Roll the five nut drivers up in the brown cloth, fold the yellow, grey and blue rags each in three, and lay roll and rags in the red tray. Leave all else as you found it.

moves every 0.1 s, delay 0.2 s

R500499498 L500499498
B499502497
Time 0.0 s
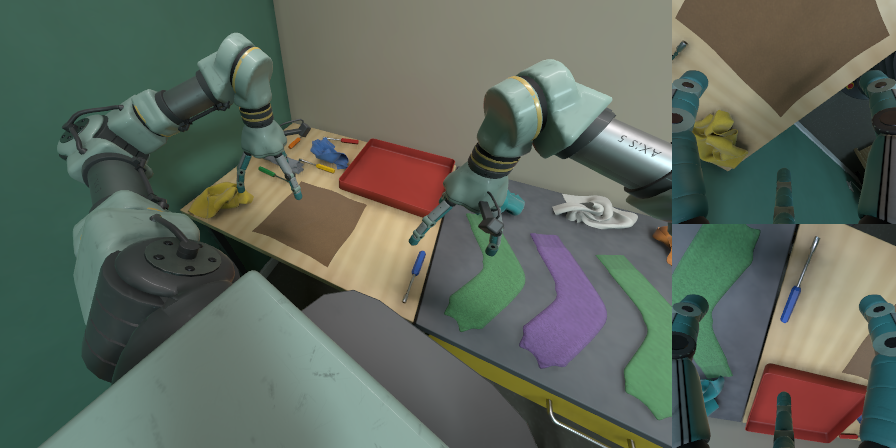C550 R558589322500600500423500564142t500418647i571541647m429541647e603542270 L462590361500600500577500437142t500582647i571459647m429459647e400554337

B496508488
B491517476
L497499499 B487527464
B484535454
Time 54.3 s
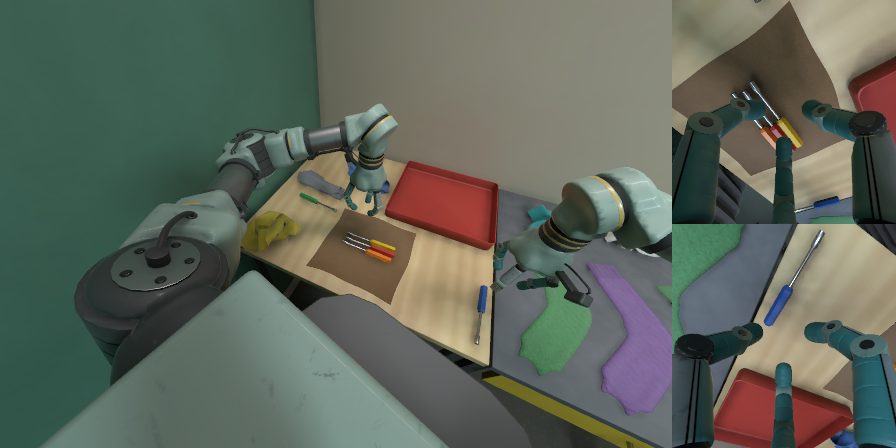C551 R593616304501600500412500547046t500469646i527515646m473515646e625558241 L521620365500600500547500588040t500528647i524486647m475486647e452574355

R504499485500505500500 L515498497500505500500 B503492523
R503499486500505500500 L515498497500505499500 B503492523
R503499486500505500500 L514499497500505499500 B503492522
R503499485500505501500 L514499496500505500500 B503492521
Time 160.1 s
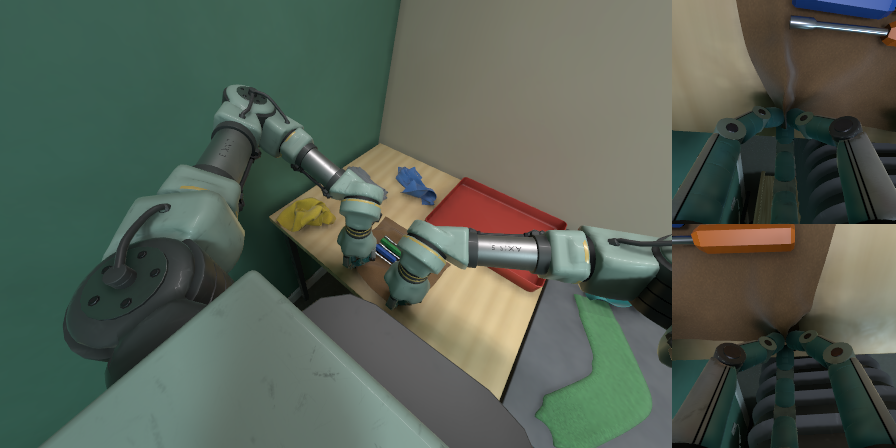C551 R539638302500600500525500403003t500492647i510506648m493506648e598555273 L514638328500600501599500485000t500511646i508496647m495499647e457551358

R504490502500499500500 L503490502500502500500
R507484505 L505484505500503500500
R508481506500498500500 L506482506500503500500
R510479507500498500500 L508480507500503500500
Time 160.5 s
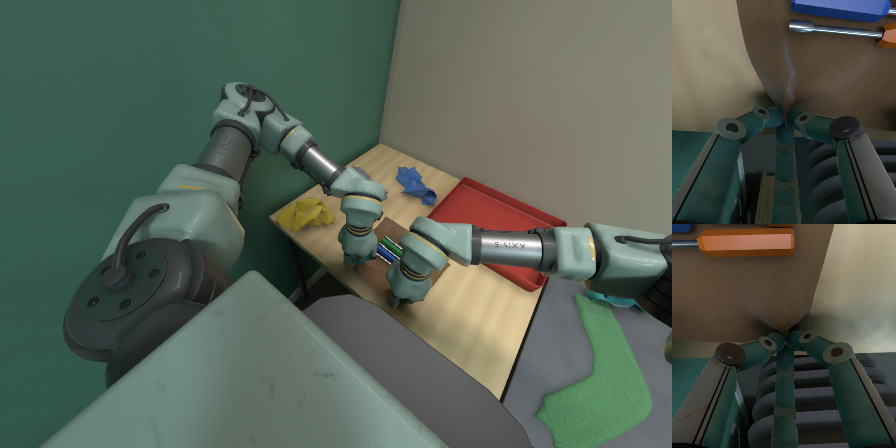C551 R540636302500600499526499403003t500492647i510506648m493506649e599554273 L514636329500600501599500483000t500511646i508496647m495499647e457550358

R511479508500498501500 L508480508499503501500
R512481510499499502500 L510481510498503502500
R513483511499499503500 L511483511497502502500
R514486513498499504500 L513486513496501502500
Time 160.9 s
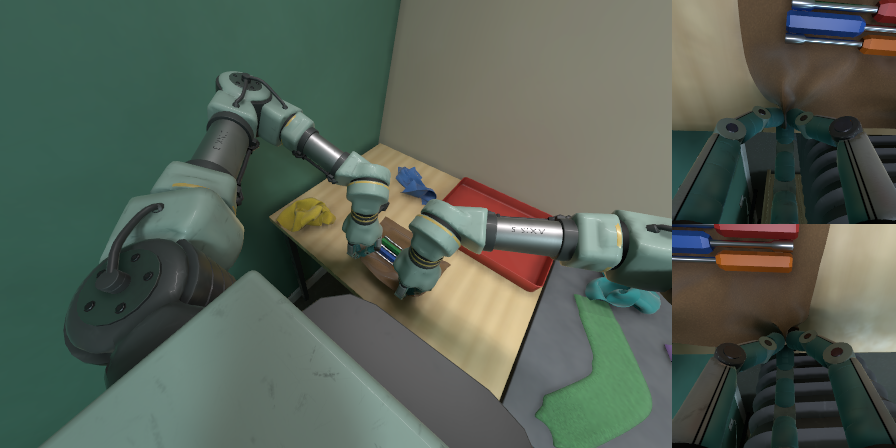C551 R544629306500600499528499404003t500492647i510506648m493506649e600549271 L517630332500600500598500479000t500511646i508496647m495499647e457546358

R515488513498499504500 L514488514496501502500
R516490515497500505500 L516490515495501503500
R516492515497500506500 L516492516494500504500
R517495516496500508500 L516494516493500504500
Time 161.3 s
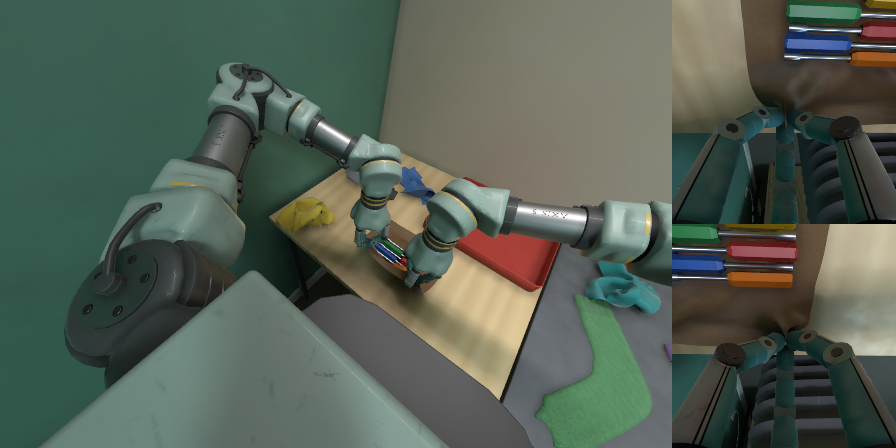C551 R548625311495600497529498404003t500492647i510506648m493506649e603546269 L521625337497600495597502478000t500511646i508496647m495499647e459542357

R517497516496500508500 L517497517493500504500
R517500516495500509500 L517499516492501505500
R516502516495499509500 L516502517492500505500
R516504515495499509500 L515504515492500505500
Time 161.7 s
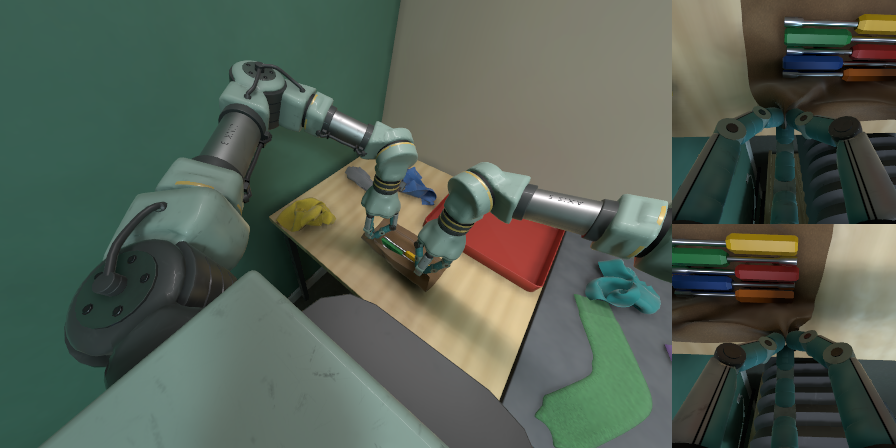C551 R554623317486599491529496405003t500492647i510506648m493506649e605548268 L527624343492599486597505477000t500511646i508496647m495499647e465542357

R515505514496499509500 L514506514492500505500
R513508511496500508500 L513507512492501505500
R512509510496499508500 L511508512493501505500
R511511509496499507500 L510510510493501504500
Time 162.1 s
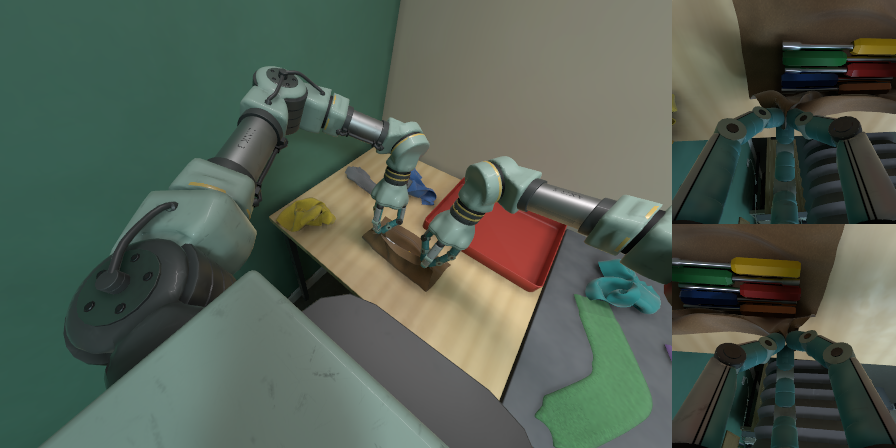C551 R559625323475596485531493405003t500492647i510506648m493506649e604552269 L532626349485596476597509476000t500510646i508497647m495499647e474544357

R510511509497499507500 L510511509493501504500
R509511508497500506500 L509512508494501503500
R507511506497499506500 L508511507495500503500
R507511505498499504500 L506510505496500502500
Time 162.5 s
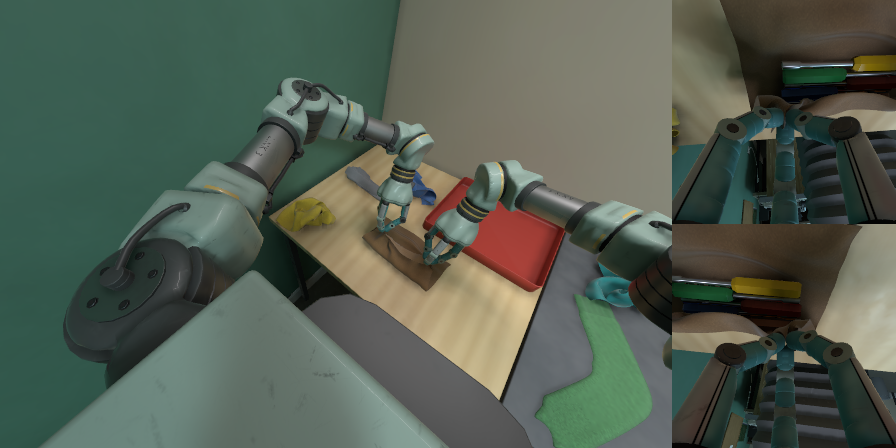C551 R563629326466592480533491406003t500492647i510506648m493506649e600557271 L536630353480592467596512474000t500510645i508497647m495499647e483548355

R505510504499499504500 L505510504497500502500
R505510503499500503500 L505510504498501502500
R505510502499500503500 L504510503498500502500t500477485
R505510502499500502500 L504509503
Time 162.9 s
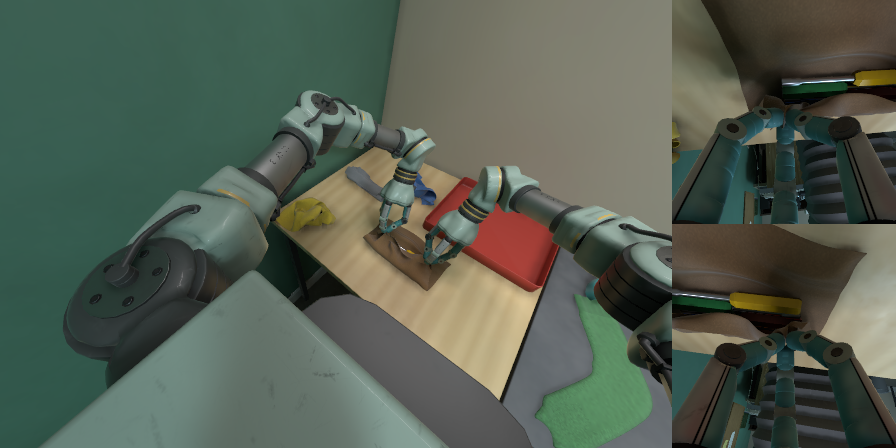C551 R565633329461589477534491406003t500492647i510506648m493506649e595561274 L538634355477590462595513473000t500510645i508497647m495499647e490552353

R504508502499500501500 L503508502498500501500
L502504501
R500501498
R500499497500500500500
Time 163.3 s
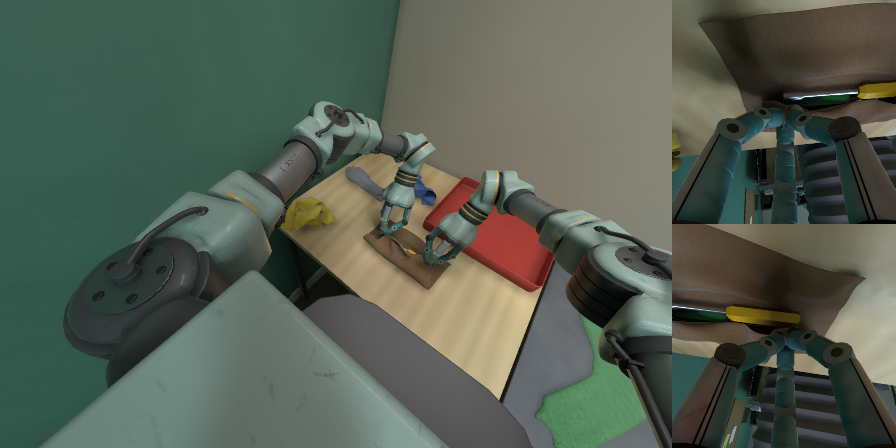C551 R567637331458588475534490407003t500492647i510506648m493506649e590565276 L539638357475588460595514472000t500510645i508497647m495499647e495556351

hold
hold
hold
hold
